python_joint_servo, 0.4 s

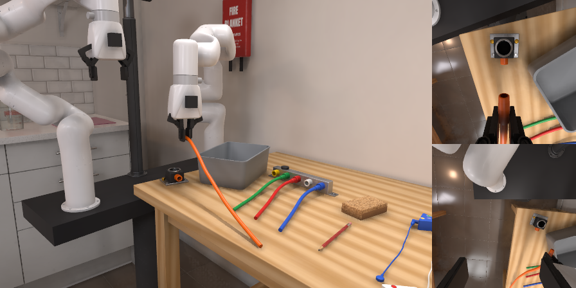R joints 55 -54 -13 119 -12 114 -138, 228 -280 362, 0 0 -100, 0 100 0, 89. L joints 50 10 5 99 0 68 -142, 369 -111 187, 2 -5 -100, 30 95 -4, 12. Camera 1137 -766 372, -68 70 -21, 72 70 0
right.servo_j([0.955, -0.945, -0.235, 2.075, -0.208, 1.990, -2.412])
right.gripper.move(0.089)
left.servo_j([0.873, 0.172, 0.091, 1.728, -0.006, 1.194, -2.478])
left.gripper.move(0.012)

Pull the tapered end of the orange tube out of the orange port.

left.servo_j([0.783, 0.082, 0.086, 1.583, 0.229, 1.359, -2.627])
left.gripper.move(0.000)
